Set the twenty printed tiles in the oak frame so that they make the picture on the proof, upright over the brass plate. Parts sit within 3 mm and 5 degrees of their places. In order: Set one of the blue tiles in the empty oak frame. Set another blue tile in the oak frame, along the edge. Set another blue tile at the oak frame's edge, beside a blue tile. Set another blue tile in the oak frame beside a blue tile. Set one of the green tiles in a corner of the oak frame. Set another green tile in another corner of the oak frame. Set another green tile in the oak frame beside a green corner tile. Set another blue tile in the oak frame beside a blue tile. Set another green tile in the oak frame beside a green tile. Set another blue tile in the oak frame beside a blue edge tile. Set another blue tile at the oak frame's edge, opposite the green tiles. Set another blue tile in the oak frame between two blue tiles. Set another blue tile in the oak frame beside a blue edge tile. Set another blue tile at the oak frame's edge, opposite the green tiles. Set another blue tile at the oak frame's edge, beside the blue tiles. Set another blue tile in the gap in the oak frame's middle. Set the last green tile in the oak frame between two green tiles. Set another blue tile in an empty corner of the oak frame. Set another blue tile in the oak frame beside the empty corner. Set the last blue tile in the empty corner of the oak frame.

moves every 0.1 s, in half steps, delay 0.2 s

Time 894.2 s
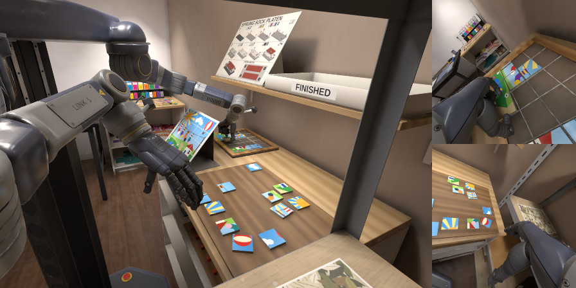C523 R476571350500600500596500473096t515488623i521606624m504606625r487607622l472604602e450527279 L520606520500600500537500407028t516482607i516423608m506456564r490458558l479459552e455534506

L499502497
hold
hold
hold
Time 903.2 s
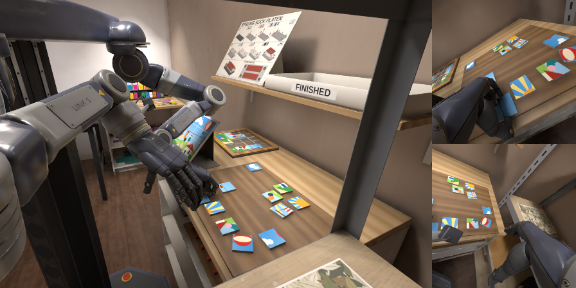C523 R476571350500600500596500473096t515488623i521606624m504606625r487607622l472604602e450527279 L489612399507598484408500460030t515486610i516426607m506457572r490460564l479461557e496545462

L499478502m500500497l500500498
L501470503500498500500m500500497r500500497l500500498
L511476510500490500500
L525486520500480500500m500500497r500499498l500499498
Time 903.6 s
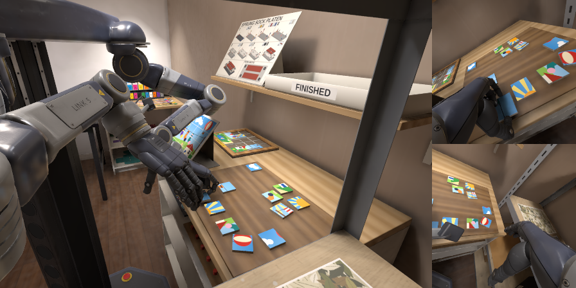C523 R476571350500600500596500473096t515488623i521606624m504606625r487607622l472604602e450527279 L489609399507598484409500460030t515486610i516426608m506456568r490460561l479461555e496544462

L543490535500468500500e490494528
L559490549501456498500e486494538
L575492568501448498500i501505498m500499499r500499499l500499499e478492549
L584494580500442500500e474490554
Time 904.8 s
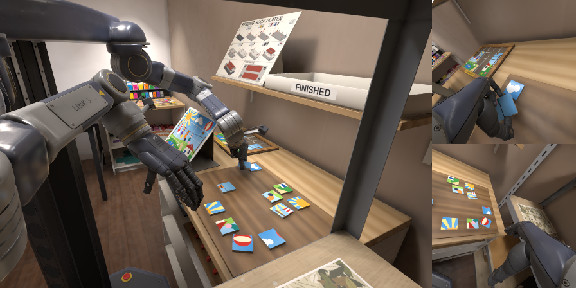C523 R476571350500600500596500473096t515488623i521606624m504606625r487607622l472604602e450527279 L532604446517599497482500402031t515486610i517426608m506456564r490459557l478459552e483538487

L543500616500468500500e484490520
L536500617501470498500e486490516
L528500621501472498500e488488515
L521502623501474498500e489492513
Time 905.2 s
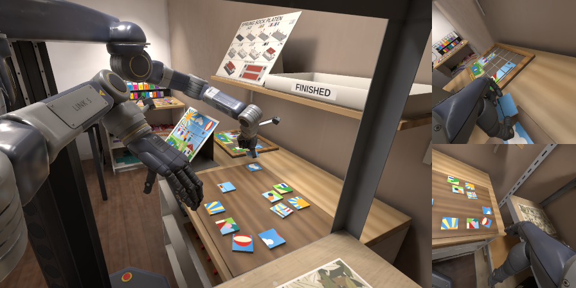C523 R476571350500600500596500473096t515488623i521606624m504606625r487607622l472604602e450527279 L543604472517599501509500400031t515486610i517426608m506456564r490459557l478459552e479536492

L517500623501476498500e490496509
L512502619500478500500e496496505
L506502605502482501500e497498501
L501502584503488499500e504498499
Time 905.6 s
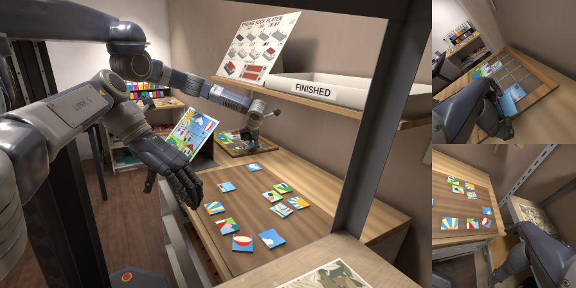C523 R476571350500600500596500473096t515488623i521606624m504606625r487607622l472604602e450527279 L548605500516599504528499404031t515486610i517426608m506456564r490459557l478459552e476534495

L498502557501492498500
L498502535501494498500
L496504516
L497506501
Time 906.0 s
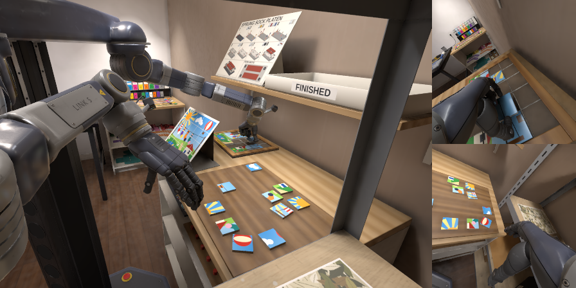C523 R476571350500600500596500473096t515488623i521606624m504606625r487607622l472604602e450527279 L549606517516599506537499407031t515486610i517426608m506456564r490459557l478459552e475534496

L499504497
hold
hold
hold
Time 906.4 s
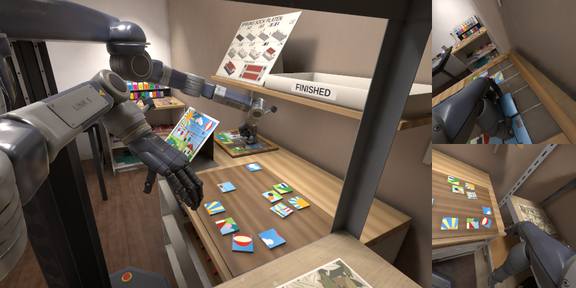C523 R476571350500600500596500473096t515488623i521606624m504606625r487607622l472604602e450527279 L549608518516598506538500407031t515486610i517426608m506456564r490459557l478459552e476535495

hold
hold
L497496497
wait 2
L496496499
hold
L498498499
L500504500
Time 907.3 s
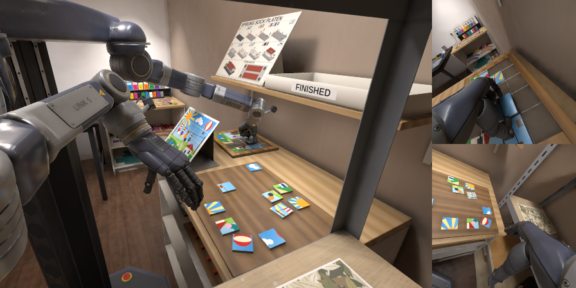C523 R476571350500600500596500473096t515488623i521606624m504606625r487607622l472604602e450527279 L549608518516598506538500407031t515486610i517426608m506456564r490459557l478459552e475534495

L500510500500498500500
L497512501
L496512501
L496508499
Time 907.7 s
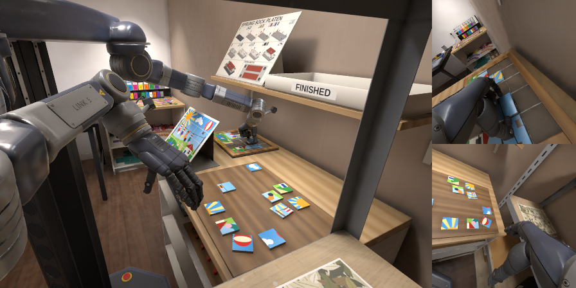C523 R476571350500600500596500473096t515488623i521606624m504606625r487607622l472604602e450527279 L549609518516598507538500408031t515486610i517426608m506456564r490459557l478459552e476535494

L496504499
L498504499
L498504499
hold
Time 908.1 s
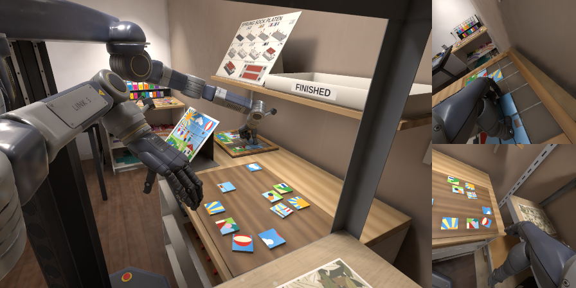C523 R476571350500600500596500473096t515488623i521606624m504606625r487607622l472604602e450527279 L549610518516598507538500408031t516486609i517426608m506456564r490459557l478459552e476536494

hold
L496502499
L496500499
hold
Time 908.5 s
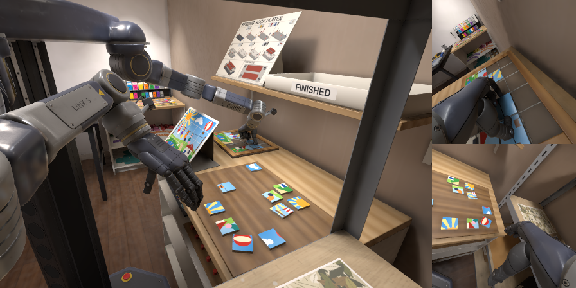C523 R476571350500600500596500473096t515488623i521606624m504606625r487607622l472604602e450527279 L549611518516598506538500408031t515486609i517426608m506456564r490459557l478459552e476536494

L497502501
hold
L496504499
hold
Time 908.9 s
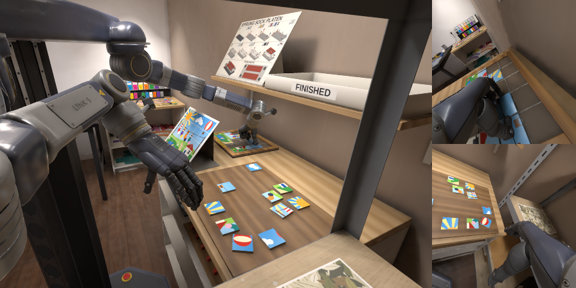C523 R476571350500600500596500473096t515488623i521606624m504606625r487607622l472604602e450527279 L549611519516598506538500408031t515486609i517426608m506456564r490459557l478459552e476536494

hold
hold
L497502501
L496500501
hold
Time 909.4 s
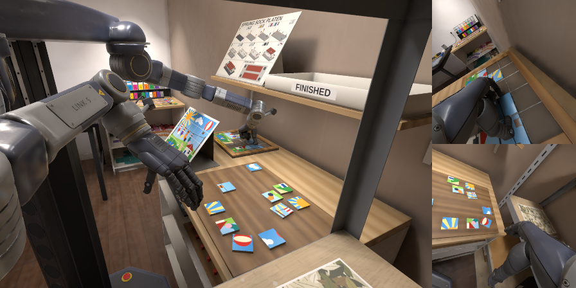C523 R476571350500600500596500473096t515488623i521606624m504606625r487607622l472604602e450527279 L549611518516598506538499408031t516486609i517426608m506456564r490459557l478459552e476536494

L496502501
hold
L496504499
hold
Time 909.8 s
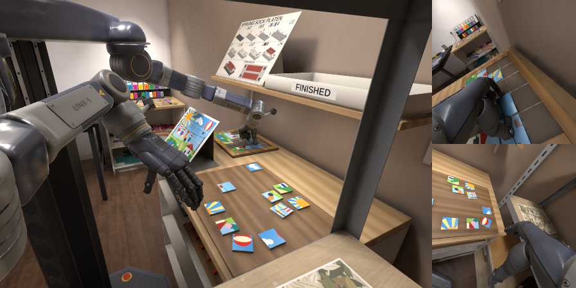C523 R476571350500600500596500473096t515488623i521606624m504606625r487607622l472604602e450527279 L549611518516598506538500408031t516486609i517426608m506456564r490459557l478459552e476536494

hold
L497504501
hold
hold
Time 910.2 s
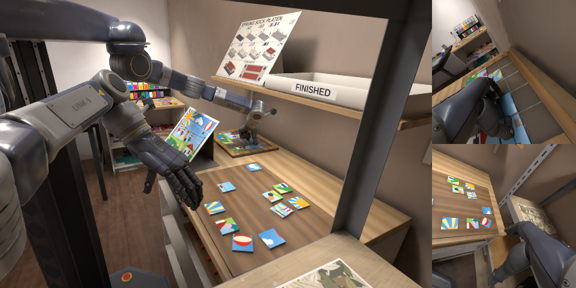C523 R476571350500600500596500473096t515488623i521606624m504606625r487607622l472604602e450527279 L549611518516598506539500408031t516486609i517426608m506456564r490459557l478459552e476536494

hold
L496502499t500498500i501503499
L496500499t500500501i500501500
L497498501t500502502i500498500
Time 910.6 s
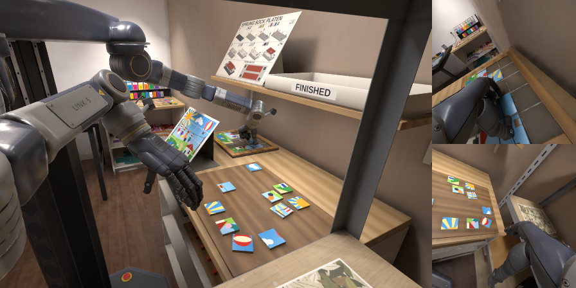C523 R476571350500600500596500473096t515488623i521606624m504606625r487607622l472604602e450527279 L549611519516598506538499408030t516486609i517426608m506456564r490459557l478459552e476536494

L497494501t498502504i499497500
L496490499t498504507i499496501
L499486497
L508484490500510500500t498504504
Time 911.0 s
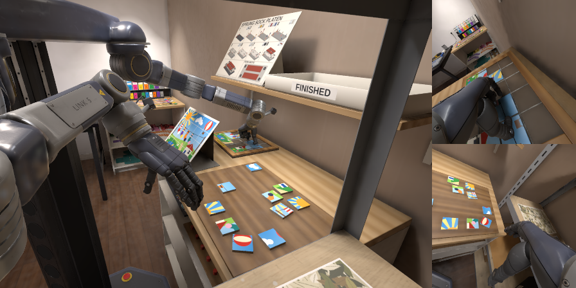C523 R476571350500600500596500473096t515488623i521606624m504606625r487607622l472604602e450527279 L549610519516598506539500408033t515487611i516423608m506456564r490459557l478459552e476536494

L518486481500520500500t501503501e506486502
L529488472502532501500t501499497i499497504m500501504r500500503l500500502
L540490461500544500500t501497495m500500506r500501504l500500503
L545492453500554500500m500500506r500501503l500501503
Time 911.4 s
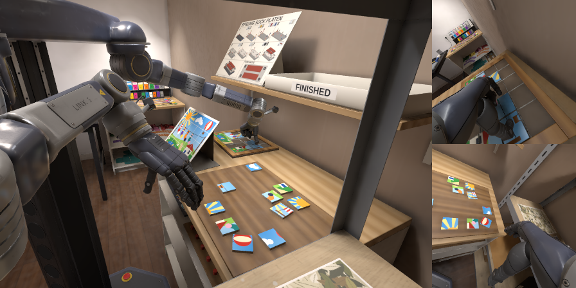C523 R476571350500600500596500473096t515488623i521606624m504606625r487607622l472604602e450527279 L552607516517598505529500404038t514491616i516421609m506456564r490459558l478459552e476534495

L548494450501560498500t500499498m500500506r500500502l501503504
L545498448501562498500r500500502l501502504e496492505
L538498450500564500500l501501504e495490507
L531498450500564500500m500500501r500500502l500500502e490492509
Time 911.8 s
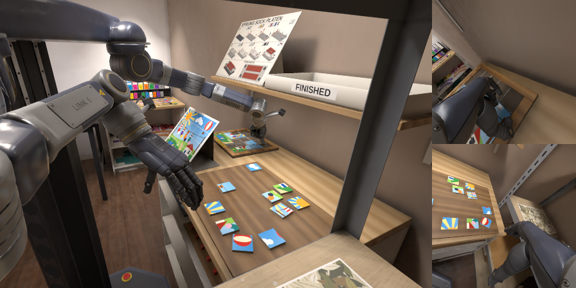C523 R476571350500600500596500473096t515488623i521606624m504606625r487607622l472604602e450527279 L562606505517599498486500401036t515488612i515418613m506456572r490459562l479461556e476533495

L527498450498562499500m500500501r500500502e490494509
L520498450498562499500l500500501e490496509
L515496452501564498500r500500502e490494509
L509496452501564498500
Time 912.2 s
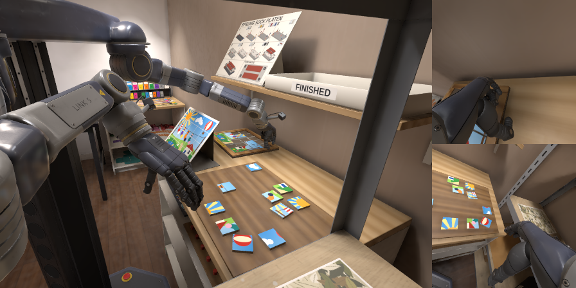C523 R476571350500600500596500473096t515488623i521606624m504606625r487607622l472604602e450527279 L570606494513599490441500419036t515488612i515418613m506456574r490459564l479461559e474531497

L504498455498562499500
L499498455498562499500
L495496456500564500500
L487498455500564500500
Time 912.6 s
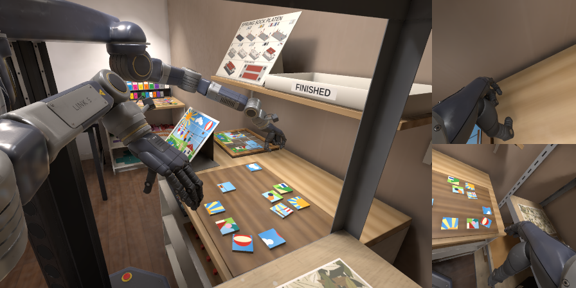C523 R476571350500600500596500473096t515488623i521606624m504606625r487607622l472604602e450527279 L572606483507598484410500456036t515488612i515418613m506456574r490459566l479461560e472530499

L480498454500564500500
L474498454501564498500e489528496
L470498455501564498500e495528492
L463498455500564500500e500528489
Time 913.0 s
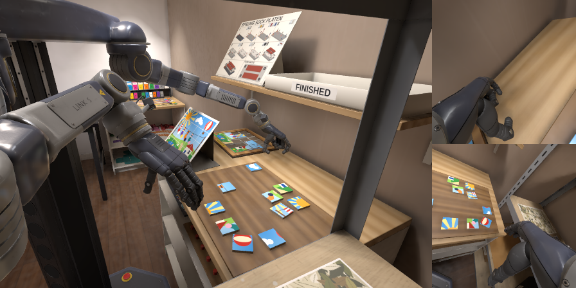C523 R476571350500600500596500473096t515488623i521606624m504606625r487607622l472604602e450527279 L569606474499598483400500503036t515488612i515418613m506456574r490459566l479461560e470533500

L459498455500566500500e502524488
L452498457500566500500e504518489
L447498457500564500500e506512489
L440498459500564500500e507508492
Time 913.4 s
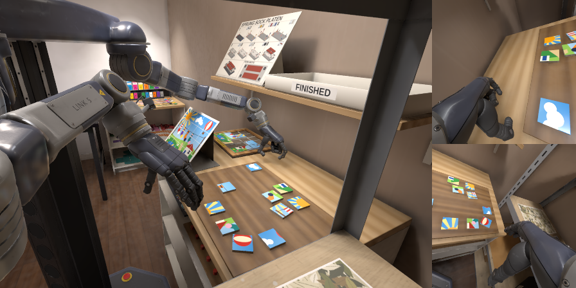C523 R476571350500600500596500473096t515488623i521606624m504606625r487607622l472604602e450527279 L560606464492598485413500550036t515488612i515418613m506456574r490459566l479461560e468539498

L436498459500562500500e508504495
L440500465500554500500
L448500473500544500500
L462498482500530500500
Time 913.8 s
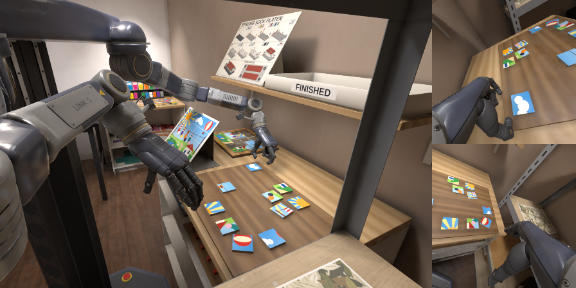C523 R476571350500600500596500473096t515488623i521606624m504606625r487607622l472604602e450527279 L548606455486599490445500584036t515488612i515418613m506456574r490459566l479461560e469541497

L474498488501520503500
L485502494
L494504498500502500500
L498504499
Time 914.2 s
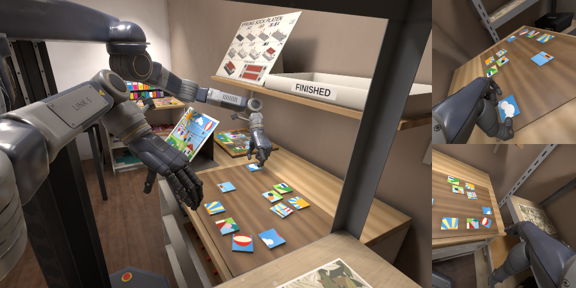C523 R476571350500600500596500473096t515488623i521606624m504606625r487607622l472604602e450527279 L540606452484598494464500593036t515488612i515418613m506456574r490459566l479461560e469541497

hold
hold
hold
L496508499
L496516499
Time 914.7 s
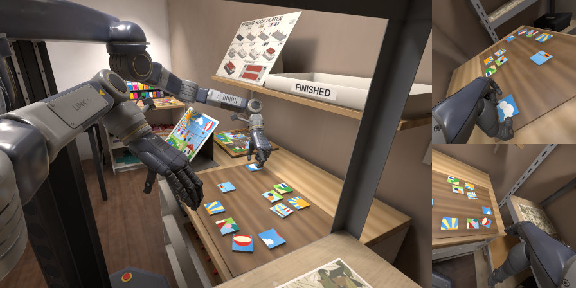C523 R476571350500600500596500473096t515488623i521606624m504606625r487607622l472604602e450527279 L540607452484598494464500593036t515488612i515418613m506456574r490459566l479461560e469542496

L496518499
L498514499
L498510499
L498506499
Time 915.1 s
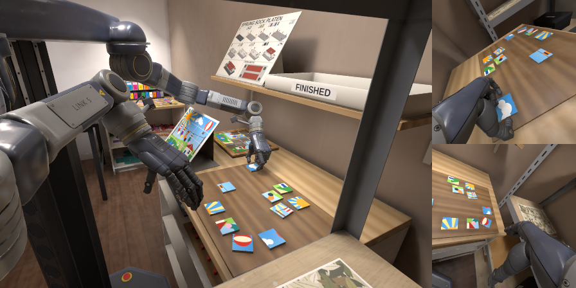C523 R476571350500600500596500473096t515488623i521606624m504606625r487607622l472604602e450527279 L540610452484598494464500593036t515488612i515418613m506456574r490459566l479461560e469543495

hold
hold
hold
hold
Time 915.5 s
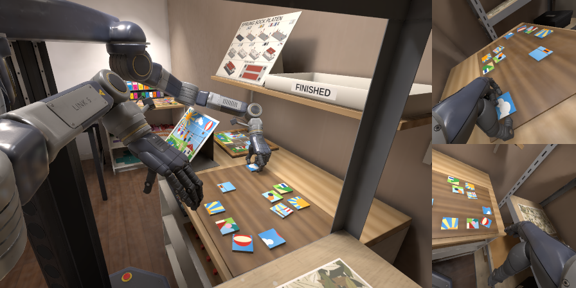C523 R476571350500600500596500473096t515488623i521606624m504606625r487607622l472604602e450527279 L540612452484598494464500593036t515488612i515418613m506456574r490459566l479461560e469544495

hold
Lt501495495i501505495
hold
Li501504496
Lt501496499i501504499
Lt501495500i501505500
Lt500498499i500502499l500500499
Lt500495498i500504498m500500497r500500497l500500498
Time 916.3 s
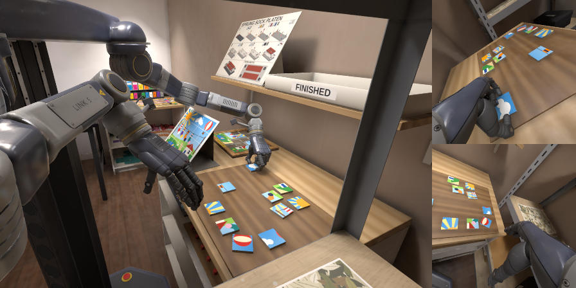C523 R476571350500600500596500473096t515488623i521606624m504606625r487607622l472604602e450527279 L540612452484598494464500593028t516483607i516423608m506456574r490459566l479461560e469544495

Ll501500497
L498496499i501505499m500500497
L498492499t500496499m500500497r499500497l501499497
L498482499e504486506
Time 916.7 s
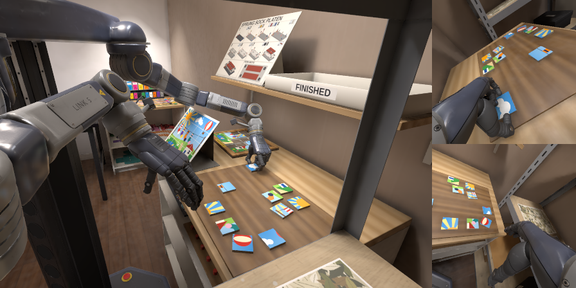C523 R476571350500600500596500473096t515488623i521606624m504606625r487607622l472604602e450527279 L540612452484598494464500593028t517482607i516422608m506456572r491459563l479461557e469544495

L498472499m500500497r500500497l500500498
L499472504500496500500m500500497r500499497l500500498
L500482513500486500500
L502490524500474500500m500500497l500499498
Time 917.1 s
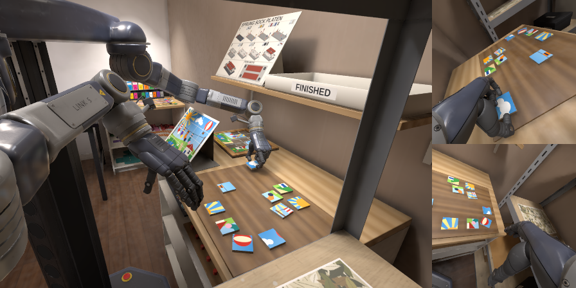C523 R476571350500600500596500473096t515488623i521606624m504606625r487607622l472604602e450527279 L540608452484598494464500593028t517482607i516422608m506456568r490459560l479461555e469542496

L502494535500462500500
L506494543500452500500m500499498r500499499l500499499e458498521
L507496551500444500500e453494523
L507496556501440498500e449494522
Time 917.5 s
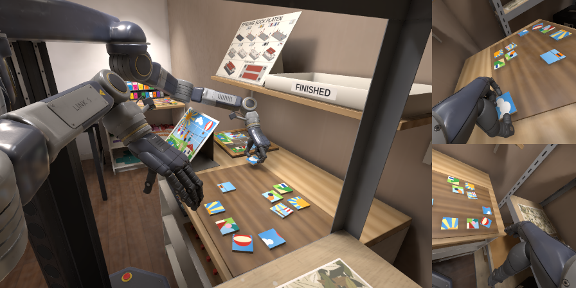C523 R476571350500600500596500473096t515488623i521606624m504606625r487607622l472604602e450527279 L541606458485598490443500582028t517482607i516422608m506456565r490459558l478460553e463542499

L506496558501438498500e453494519
L506496558500436500500e460490517
L507496556500436500500e467484515
L507496556500438500500e476476514
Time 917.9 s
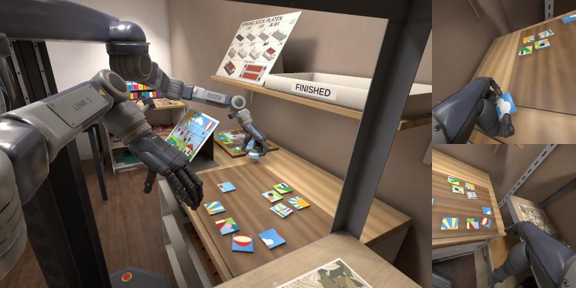C523 R476571350500600500596500473096t515488623i521606624m504606625r487607622l472604602e450527279 L543606471492598485412500548028t517482607i516422608m506455564r490458558l478459552e452540504

L507498556500438500500
L507498556500436500500
L507496556500436500500
L507496556500436500500
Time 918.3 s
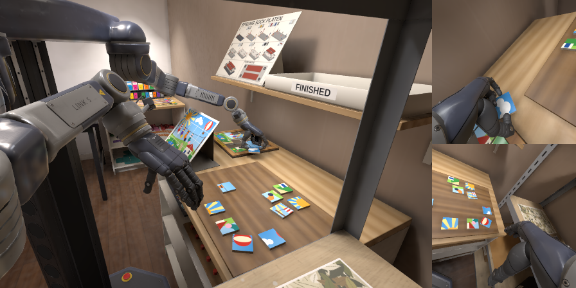C523 R476571350500600500596500473096t515488623i521606624m504606625r487607622l472604602e450527279 L546606484499598482400500502028t517482607i516422608m506455564r490458558l478459552e446536507

L507498556502436501500
L508498554502436501500
L510498555501436498500
L507500556500434500500e524524486
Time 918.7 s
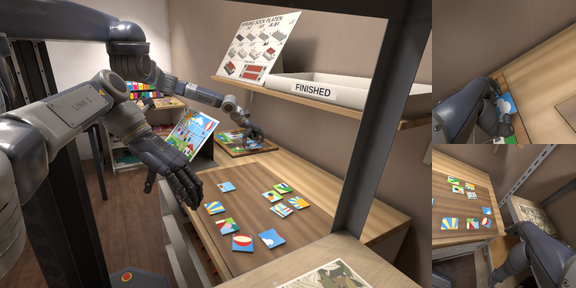C523 R476571350500600500596500473096t515488623i521606624m504606625r487607622l472604602e450527279 L548605497507599484411499455028t517482607i516422608m506455564r490458558l478459552e445535508

L507500556500434500500e535514487
L509498557502436501500e544510484
L508498554502436501500e549508482
L508498554500436500500e554504479
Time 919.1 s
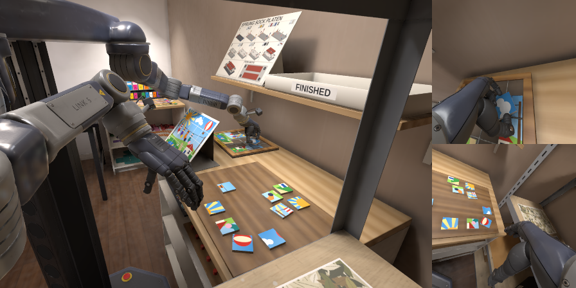C523 R476571350500600500596500473096t515488623i521606624m504606625r487607622l472604602e450527279 L551606510514598490443500418028t517482607i516422608m506455564r490458558l478459552e450540505

L508498554500436500500e560500475
L508498554502438501500e569494470
L510498555502438501500e576490462
L509498550500442500500e578488456
